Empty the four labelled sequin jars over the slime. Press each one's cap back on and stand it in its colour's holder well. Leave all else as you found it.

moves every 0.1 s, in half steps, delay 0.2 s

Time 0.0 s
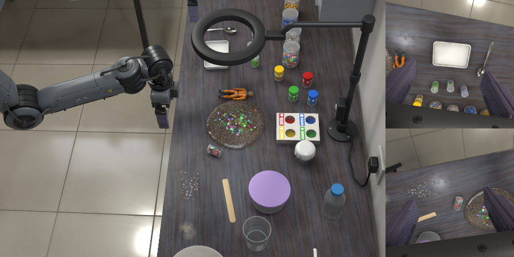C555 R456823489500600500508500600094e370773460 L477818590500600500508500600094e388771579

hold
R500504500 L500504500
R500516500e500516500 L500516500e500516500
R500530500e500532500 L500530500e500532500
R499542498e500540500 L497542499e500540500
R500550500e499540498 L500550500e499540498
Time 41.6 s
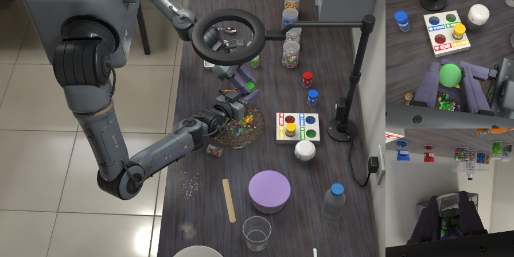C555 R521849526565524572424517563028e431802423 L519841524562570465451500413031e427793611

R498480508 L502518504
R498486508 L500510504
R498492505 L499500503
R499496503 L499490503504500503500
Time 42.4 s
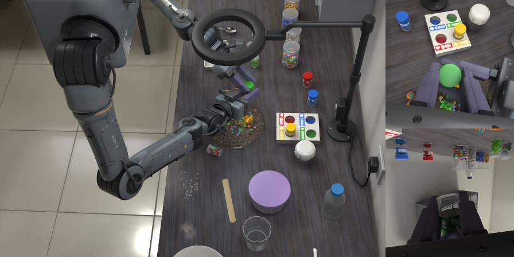C555 R521848527565522573424517563028e431802423 L519841524562571466451501413031e427793612

hold
hold
hold
hold
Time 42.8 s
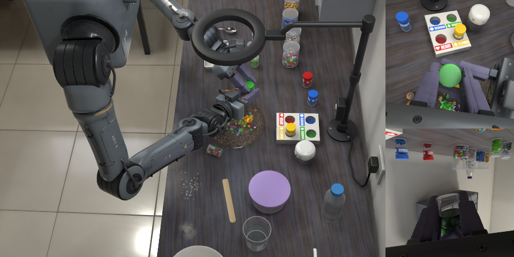C555 R521848527565522573424517563028e431802423 L519841524562571466451501413031e427793612

hold
hold
hold
hold
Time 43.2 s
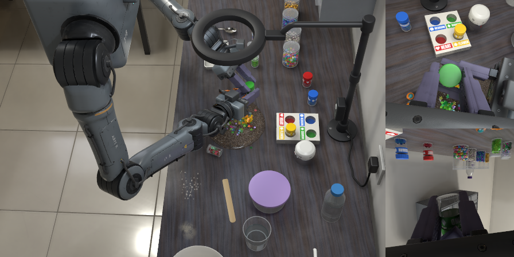C555 R521848527565522573424517563028e431802423 L519841524562571466451501413031e427793612

hold
hold
R499508498498500501532
hold
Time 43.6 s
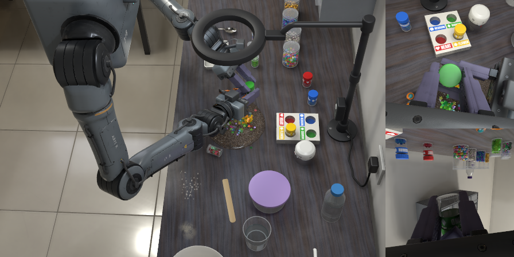C555 R521848527565522573424517563028e431802423 L519841524562571466451501413031e427793612

hold
hold
hold
hold
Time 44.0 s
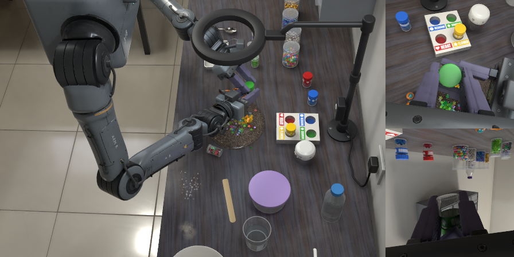C555 R521848527565522573424517563028e431802423 L519841524562571466451501413031e427793612

hold
hold
R499500498 L501502502
R483500477 L521502505
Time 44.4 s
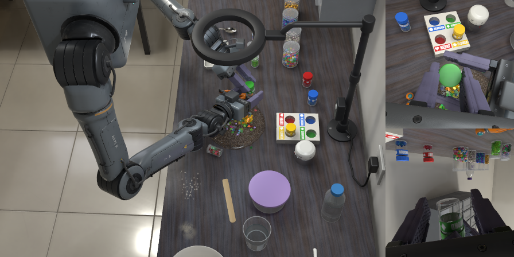C555 R521849527565523573424517563060e431802423 L519840524561571466451500413031e427793612

R461500453 L547502507500498500500
R446490432 L571506489502494504500
R438478422 L585512468504492507500
R444474425 L589516450502488508500
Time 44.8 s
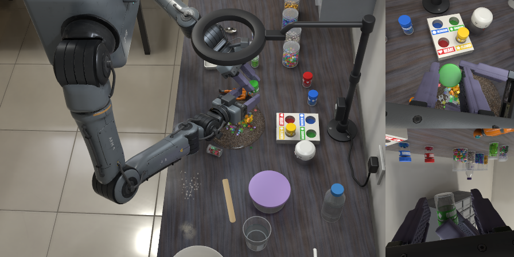C555 R517848522565523572424517563060e427801418 L524840525562571466451501413031e430793611

R454474439 L586518445503486510500e588522424
R471482466 L582518445505486509500e590512423
R490492490 L585518446505486509500e580506412
L584520444503486510500e575498406
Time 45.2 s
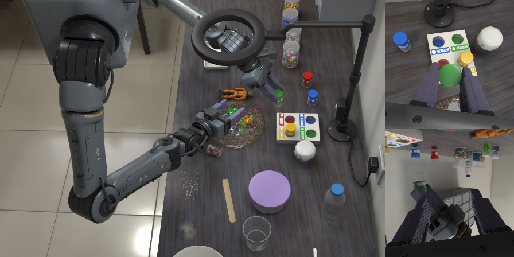C555 R506844507565523572424517563060e417793402 L540844517560575472458500409031e447800596

L582520445503488510500e576490408
L562530456504490507500e561486427
L540546472502492504500e538486448
L517556489
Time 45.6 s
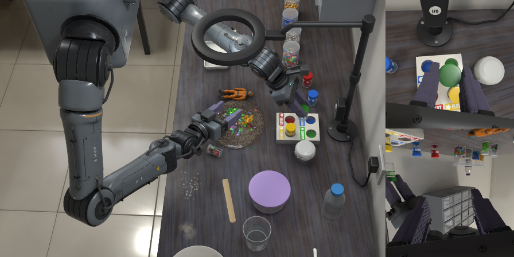C555 R503842504565523572424517563060e416792401 L562849503556581481469500405031e465799575

L502554499
L498534501
L499512503
hold
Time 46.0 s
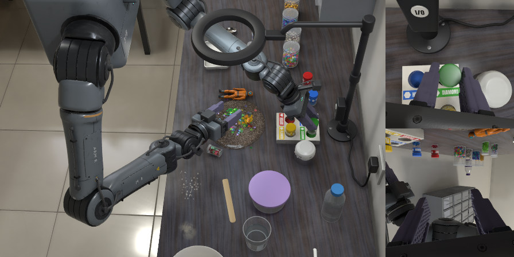C555 R503842505565523572424517563060e416792401 L567860499555582484472500404031e471797567

hold
L500500500
hold
hold
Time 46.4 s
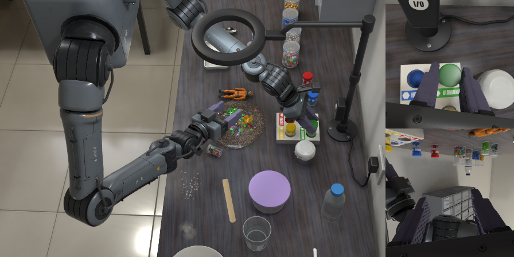C555 R503842505565523572424517563060e416792401 L567861499555582484472500404031e471797567

hold
hold
hold
hold
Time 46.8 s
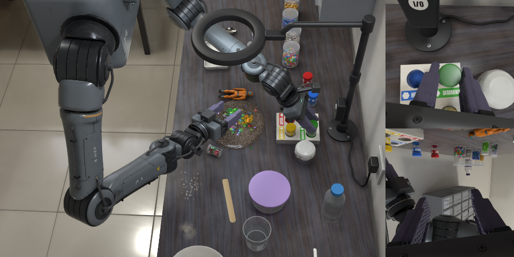C555 R503842505565523572424517563060e416792401 L567861499555582484472500404031e471797567

hold
hold
L500510500
L498520501
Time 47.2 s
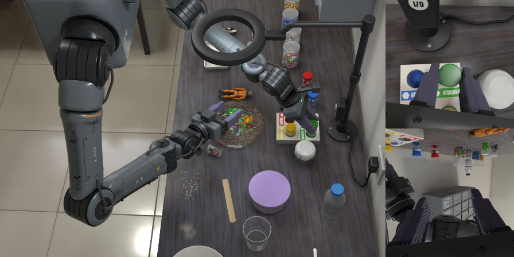C555 R503842505565523572424517563060e416792401 L567861499555582484472500404031e471797567

L498522501
L500520500501500502510
L500512500501500502507
R500500500
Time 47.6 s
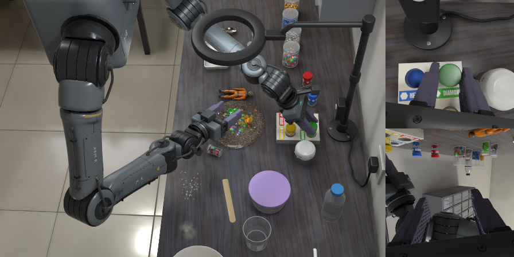C555 R503842505565523572424517563060e416792401 L567865499555582484472500404031e471797566

hold
hold
hold
hold
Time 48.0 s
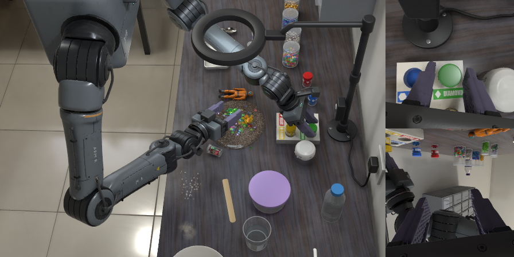C555 R503842505565523572424517563060e416792401 L567866499555582484472500404041e471797566

hold
hold
hold
L500476500
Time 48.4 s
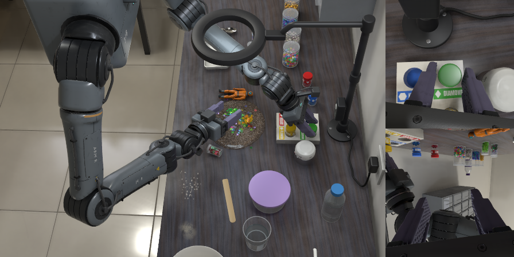C555 R503842505565523572424517563060e416792401 L567866499555582484472500404038e471797566

L501456506500500500517
L506462537500504500500e485508531
L512478569500508500500
L513492588500510500500
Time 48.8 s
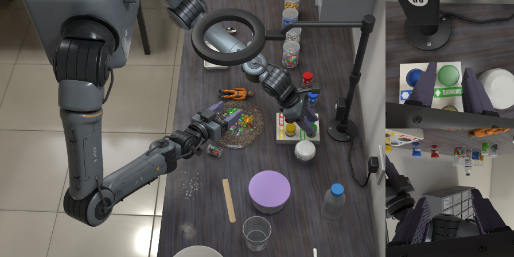C555 R503842504565523572424517563060e416792401 L567861500555582484472500404038e471797568

L515498592500512500500
L515502592498512501500e484500547
L513502588498510501500e486498542
L509502572500508500500e493496533
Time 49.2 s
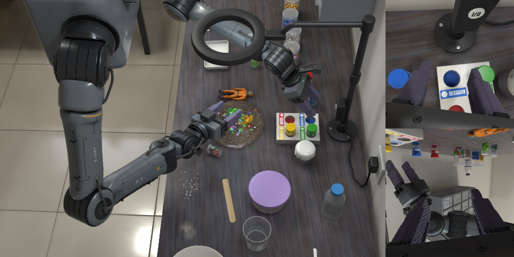C555 R503842505565523573424517563060e416792401 L569858515554582481466501406055e467798579

L508502553500506500500
L504502525
hold
hold
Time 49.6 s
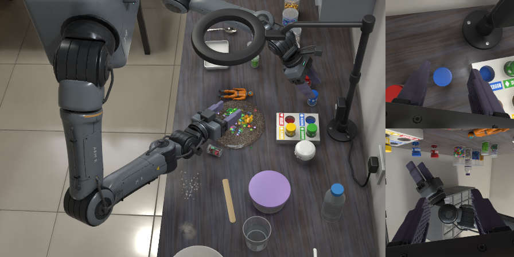C555 R503842505565523573424517563060e416792401 L572859534552582477459500409055e465798587

L500500500
hold
hold
hold
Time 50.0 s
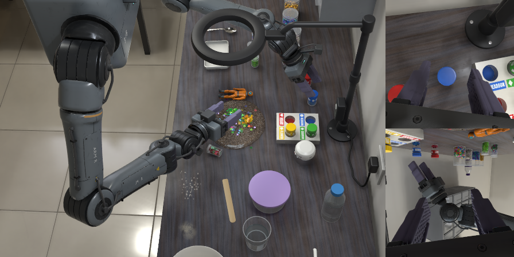C555 R503842505565523572424517563060e416792401 L572859534552582476459500409055e465797587

hold
L500518500
L500536500
L500542500
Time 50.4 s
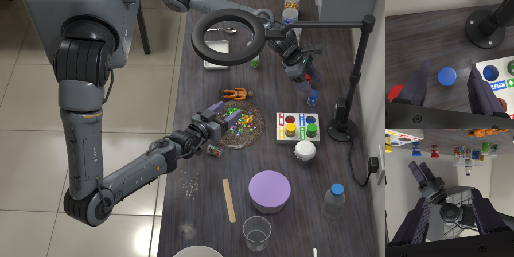C555 R503842505565523572424517563060e416792401 L572859535552582476459500409055e465797587

L500536500
L498522501
hold
hold
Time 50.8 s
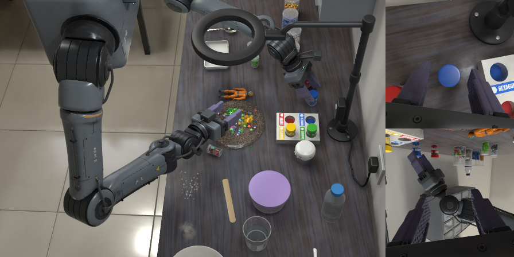C555 R503842505565523572424517563060e416792401 L572867535552582476459500409055e467797586

L500500500500500500460
L500500500500500500460
L500500500500500500460
hold
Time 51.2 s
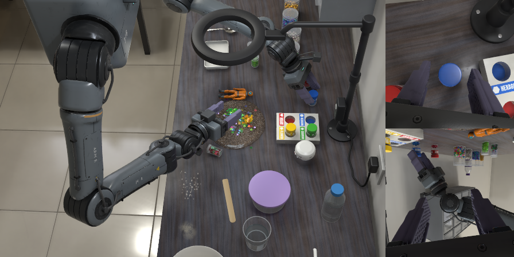C555 R503842505565523572424517563060e416792401 L572868535552582476459500409055e467797586

hold
L500500500500500500460
hold
hold
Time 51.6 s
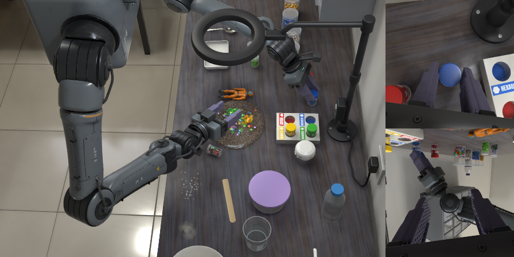C555 R503842505565523572424517563060e416792401 L572868535552582476459500409032e467797586

hold
hold
hold
hold
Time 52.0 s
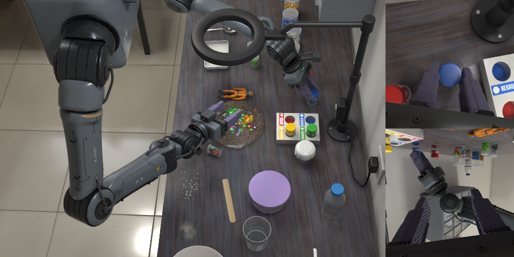C555 R503842505565523572424517563060e416792401 L572868535552582476459500409031e467797586

hold
hold
L500478500
L500452500e490502507
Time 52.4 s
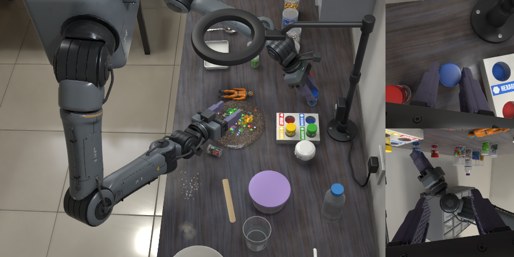C555 R503842505565523572424517563060e416792401 L572868535552582476459500409031e467797586

L496430500e485504510
L483420498499502498500e476504515
L454436495497504495500e454508524
L427460491496504493500e434510533
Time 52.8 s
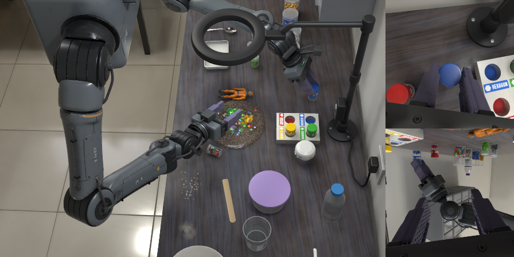C555 R503842505565523573424517563060e416792401 L571858535552582476459500409031e465798587

L412476488496504493500e424508540
R501502502 L409482487495504491500e421502544
R516508517 L409482487495506491500e421496544
R528514535 L409482487495506491500e424490545
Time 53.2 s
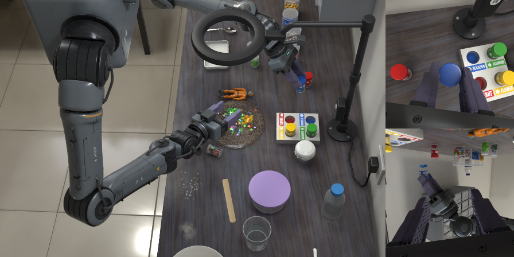C555 R503842505565523573424517563060e416792401 L557847533555579473456500410031e451799595

R542522553 L410484489495506491500e428484543
R549528562 L412484488495504491500e430480539
R552520563 L421488483496502493500e441482529
R548512556 L432492479497502495500
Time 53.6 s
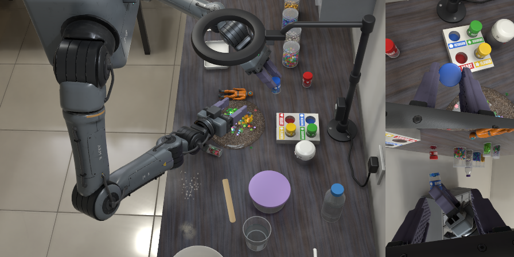C555 R509846511565523573424517563060e420796408 L537843530559574468452500412031e435797604

R540504545 L447496476e479490516
R530500536 L459500479e500492516
R516500521 L480502488e505494509
L494500497
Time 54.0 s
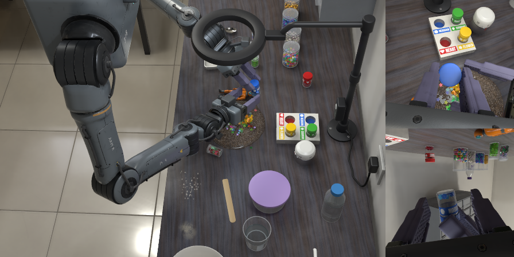C555 R518849523565523573424517563060e429801421 L522841527561571465451500413031e425794610

hold
R499500498500500500460
R500500500500500500460 L502500499
R500500500500500500460
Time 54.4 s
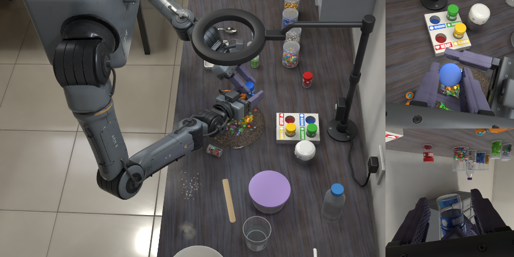C555 R521849527565523572424517563060e431802423 L518841524562571465451500413031e425793611

hold
R500500500500500500460
R500500500500500500464
L500500500
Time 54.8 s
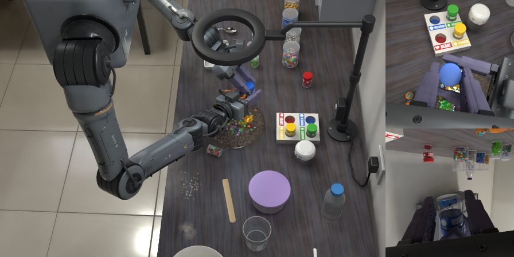C555 R521849527565523572424517563043e431802423 L519841524562571465451500413031e425793611

hold
hold
hold
hold
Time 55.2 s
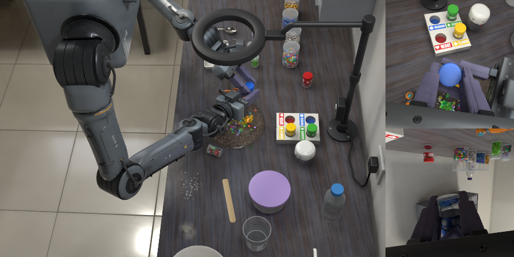C555 R521849527565523572424517563028e431802423 L519841524562571466451500413031e425793611

hold
hold
hold
hold
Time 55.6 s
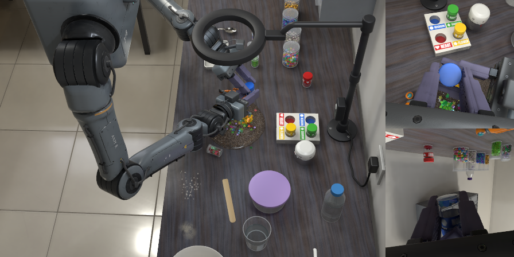C555 R521849527565523572424517563028e431802423 L519841524562571466451500413031e425793611

hold
hold
L498490501
R500502500 L496480502
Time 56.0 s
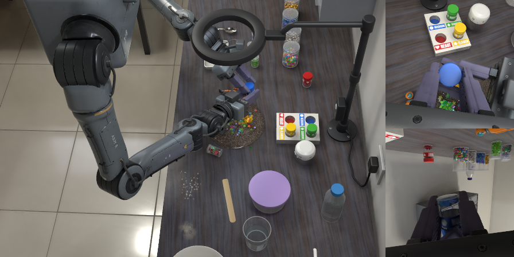C555 R521849527565523572424517563028e431802423 L519841524562571466451500413031e425793611

R502508499 L496472500
R504510498 L494468501
R502504499 L496472505
R499504498498500496500 L497474504
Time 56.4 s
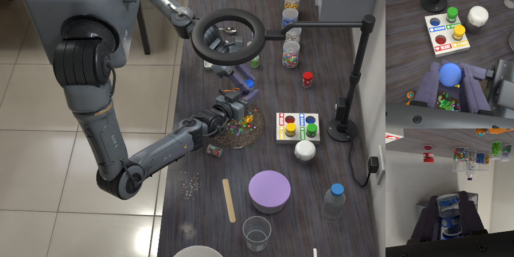C555 R521849527565523572424517563028e431802423 L518838524562571465451500413031e425793612

R496504497484496483500 L501478506
R493504499469490467500 L506482511
R492502498455484449500 L509486513
R488504495445480439500 L509488513
